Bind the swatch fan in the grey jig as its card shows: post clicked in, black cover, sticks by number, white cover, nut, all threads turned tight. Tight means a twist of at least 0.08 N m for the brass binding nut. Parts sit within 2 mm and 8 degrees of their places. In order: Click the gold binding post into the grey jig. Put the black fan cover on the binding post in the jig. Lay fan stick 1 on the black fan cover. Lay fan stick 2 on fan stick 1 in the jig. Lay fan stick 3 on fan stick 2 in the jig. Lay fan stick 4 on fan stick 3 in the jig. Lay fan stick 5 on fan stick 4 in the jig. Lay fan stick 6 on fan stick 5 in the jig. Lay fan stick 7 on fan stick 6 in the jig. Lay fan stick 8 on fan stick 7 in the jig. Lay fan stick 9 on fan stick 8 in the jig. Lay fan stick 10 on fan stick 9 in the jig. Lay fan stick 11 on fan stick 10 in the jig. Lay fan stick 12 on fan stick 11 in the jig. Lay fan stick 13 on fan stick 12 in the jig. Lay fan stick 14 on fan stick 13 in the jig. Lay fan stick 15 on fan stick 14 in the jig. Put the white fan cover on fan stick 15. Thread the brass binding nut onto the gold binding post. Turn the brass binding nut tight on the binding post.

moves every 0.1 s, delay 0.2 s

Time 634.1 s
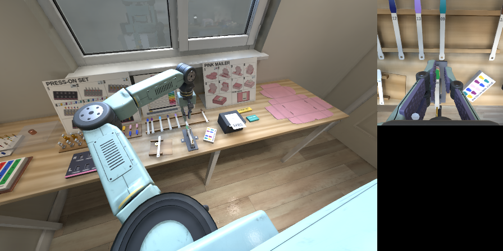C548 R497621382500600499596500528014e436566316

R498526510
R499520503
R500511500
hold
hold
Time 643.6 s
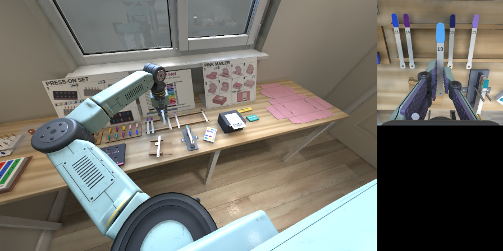C548 R469619375500600500596500528010e421566299

R544500474
R545501474
R542502476
R539504477
R531507481
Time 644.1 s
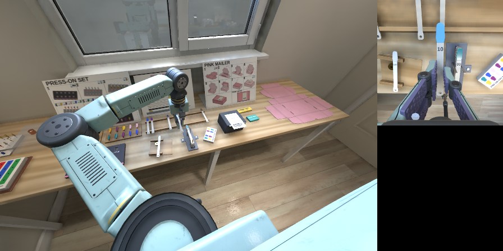C548 R493619362500600500596500528010e424565303

R518510489
R508509496
R503505499
hold
hold
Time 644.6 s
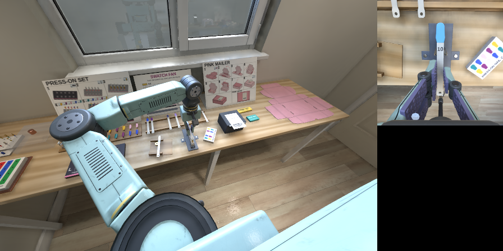C548 R502622356500600500596500528010e427566306

hold
R500501500
R500503500
R500508500
R500512500
R500514500
R500513500
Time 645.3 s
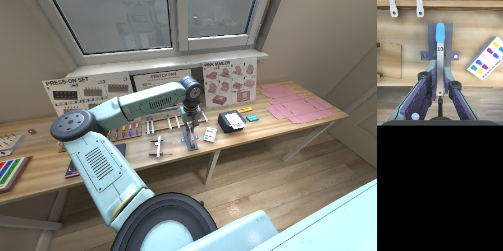C548 R502625356500600500596500528010e427567307

R500509499
hold
R500500500
hold
R500500500500500500510
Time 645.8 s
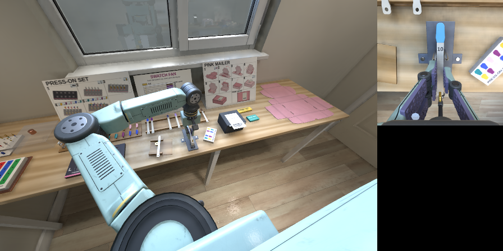C548 R502629356500600500596500528010e426569306

R500500500500500500504
R500498500
R500490500
R498482501
R489479504
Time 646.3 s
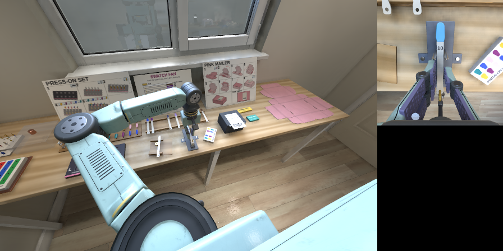C548 R502629356500600500596500528014e426569307

R479480507
R465488511
R456495515
R450499517
R448500517
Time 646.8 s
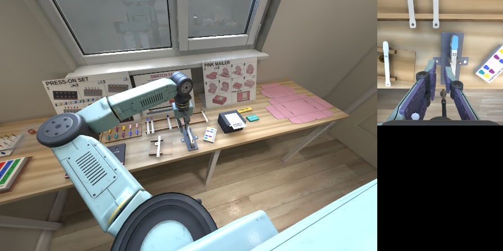C548 R491620360500600500596500528014e423565302

R449500517
R450500517
R448501517
R449502517
R451505517
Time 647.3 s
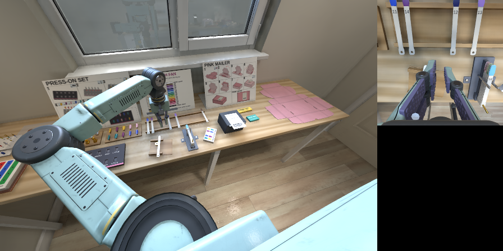C548 R461620369501600500596499528014e416567291

R454510516
R464521512
R475529508
R489527504
R497520502e499514499
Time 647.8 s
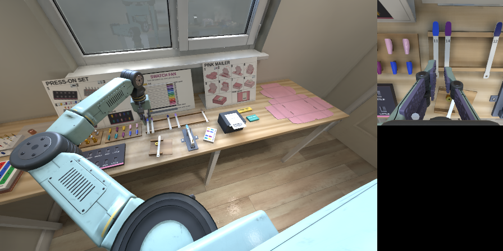C548 R439628376501600499596499528014e415571290

R501511501
hold
hold
hold
R500504499
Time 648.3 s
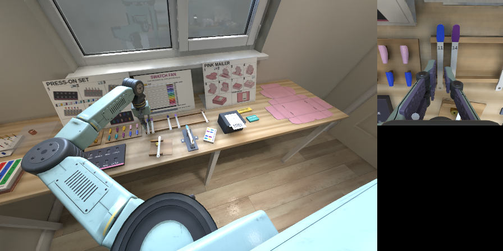C548 R439635377500600500596500528014e415576290

R500508499
R500510500
R500509500
hold
R500501500
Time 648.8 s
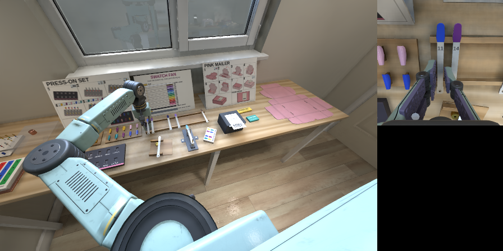C548 R439638377500600500596500528014e415578289

hold
hold
R500500500500500500492
hold
hold
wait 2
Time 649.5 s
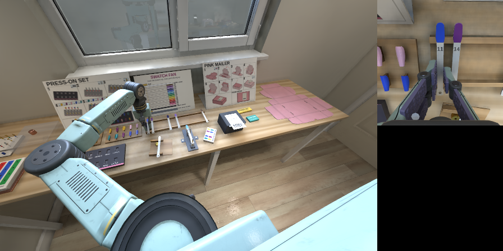C548 R439638376500600500596500528011e414578289

hold
R500495500
R500486500
R501473500
R503462499
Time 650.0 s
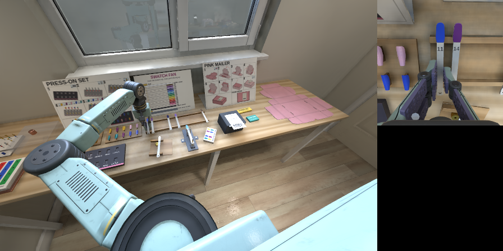C548 R439636377500600500596500528010e414576289

R512461496
R524470492
R537482488
R545492485
R548499484
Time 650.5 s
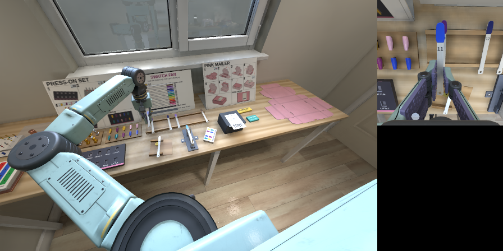C548 R448620373500600500596500528010e415568290

R551501483
R552500483
R551500483
R551500483
R551500483
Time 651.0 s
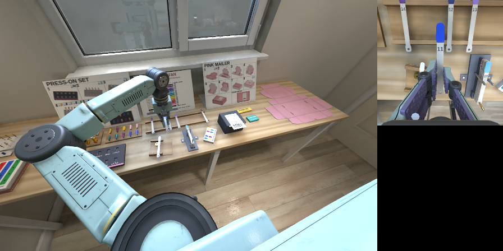C548 R475619365500600500596500528010e418566295

R549501484
R545504485
R537507488
R522510493
R510510497
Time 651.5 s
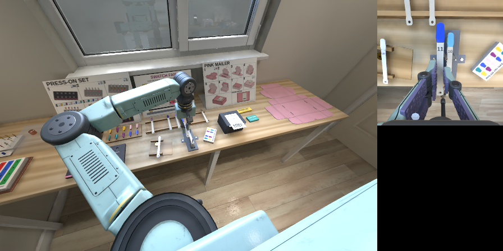C548 R500621357499600500596500528010e426565305

hold
hold
hold
R500501500
R500504499
R500507499
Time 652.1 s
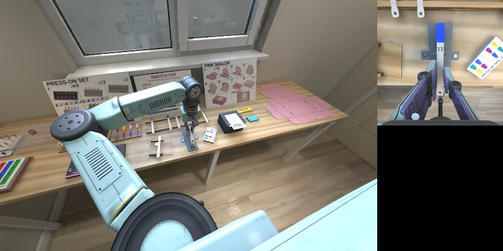C548 R502623356500600500596500528010e427566306

R500511500
R500513500
R500512500
R500507500
hold
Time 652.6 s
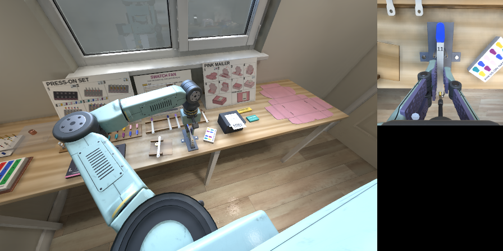C548 R502628356500600500596500528010e426568307

hold
hold
R500500500500500500510
R500500500500500500504
R500495500
R500486500
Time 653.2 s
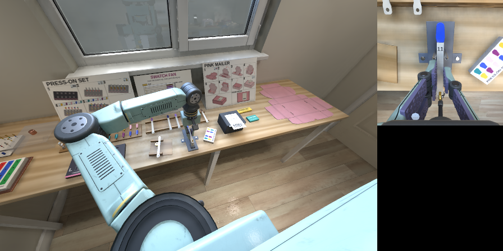C548 R502629356500600500596500528012e426569307

R495480505e500495499
R487480512e498496497
R476486521e497495495
R468493530e496498495
R463498535
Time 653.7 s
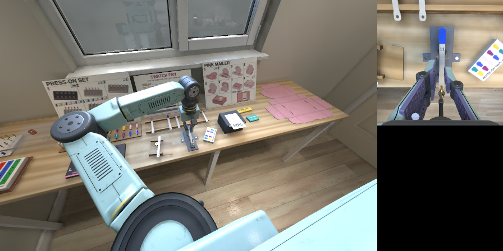C548 R498621359500600500596500528014e426566305

R461500536
R462503535
R461507536
R468516530
R478527521
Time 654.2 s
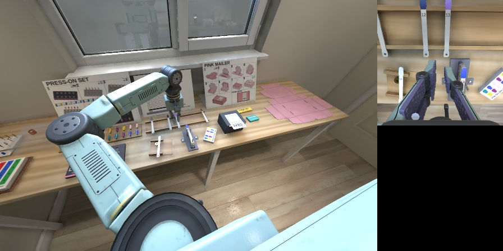C548 R478621378501600499596500528014e425568305

R488530513
R495525505
R499516501
hold
hold
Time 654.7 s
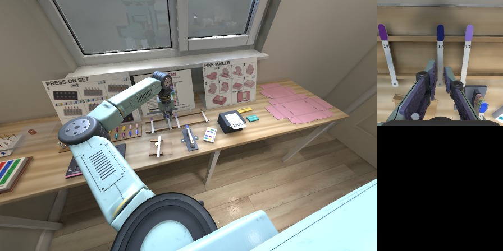C548 R470633386500600499596500528014e426573306

hold
R501504500
R501509500
R501511500
R500508500
